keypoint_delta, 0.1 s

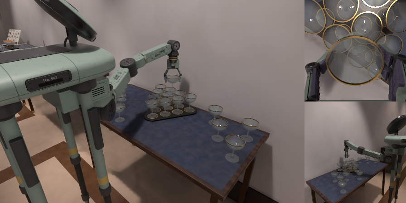R 133 495 1358, 0 100 0, -100 0 8, 87. Base. Camera 714, -1 44 90, 100 3 0

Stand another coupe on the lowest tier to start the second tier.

R500507500519500498481500502
